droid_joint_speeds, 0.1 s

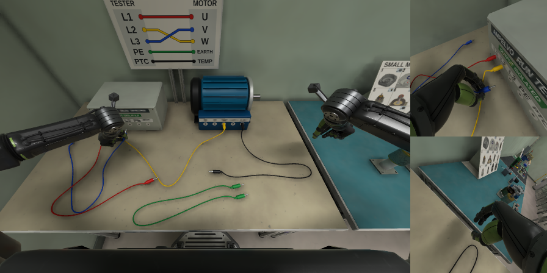R joints 75 72 -80 111 48 -97 111, 455 -438 142, 7 2 -100, 30 -95 0, 21, tips 15 29 124, 24 65 125, 7 65 125, -10 40 66, -22 39 60. L joints 73 60 -92 104 46 -87 150, 504 368 63, 35 -16 -92, 1 -98 18, 6, tips 15 -35 124, 24 -56 126, 6 -56 126, -10 -43 56, -22 -42 51. Torso joints 472. Base. Head 0 52. Camera 99 0 584, 62 0 -79, 0 -100 0

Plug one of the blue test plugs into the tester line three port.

[0.00, 0.00, 0.00, 0.00, 0.00, 0.00, 0.00, 0.78, 0.000, 0.000, 0.000, 0.000, 0.000, 0.000, 0.000, 0.000, 0.000, 0.000, 0.000, 0.000, 0.000, 0.000, 0.000, 0.00, 0.00, 0.00, 0.00, 0.00, 0.00, 0.00, 1.00, 0.000, 0.000, 0.000, 0.000, 0.000, 0.000, 0.000, 0.000, 0.000, 0.000, 0.000, 0.000, 0.000, 0.000, 0.000, 0.000, 0.000, 0.000, 0.00, 0.00, 0.00]
